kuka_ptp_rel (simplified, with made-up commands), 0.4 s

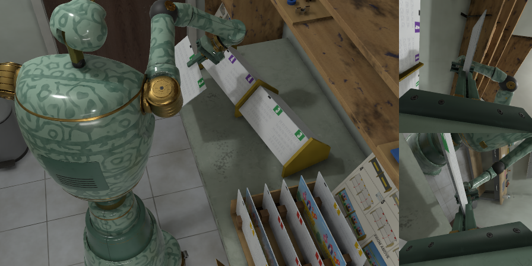R joints 113 -15 126 94 20 143 36, 416 -251 241, -21 75 -63, -23 59 77, 2. L joints 37 -3 -74 54 -135 -70 -60, 433 -167 183, 29 -72 64, -23 59 77, 2. Torso joints 423. Base. Camera -908 -519 1357, 66 12 -74, 16 -99 -2

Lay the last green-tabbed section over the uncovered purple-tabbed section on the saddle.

R: GRIP(0.0)
L: PTP_REL {A1 -0.15, A2 -0.06, A3 0.10, A4 -0.05, A5 0.11, A6 -0.02, A7 -0.05}
L: GRIP(36.0)
